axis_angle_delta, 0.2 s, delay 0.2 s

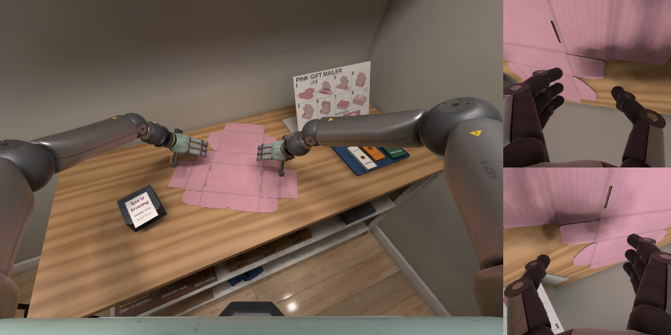R 715 -95 72, 53 23 -82, -5 97 24, 110, tips 0 -65 145, 23 63 147, 0 63 147, -23 63 147. L 753 240 65, 43 -39 -81, 28 91 -29, 70, tips 0 45 145, 23 -42 146, 0 -42 146, -23 -42 146. Base. Camera 133 1 718, 63 0 -78, 0 -100 0

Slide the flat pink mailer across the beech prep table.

right position: -0.4 0.1 -1.6; rotation: -0.02 1.00 -0.02 0.5; gripper: 11.0; thumb: 0.0 0.0 0.0; index: 0.0 0.0 0.0; middle: 0.0 0.0 0.0; ring: 0.0 0.0 0.0
left position: -0.2 0.0 -1.5; gripper: 7.0; thumb: 0.0 0.0 0.0; index: 0.0 0.0 0.0; middle: 0.0 0.0 0.0; ring: 0.0 0.0 0.0
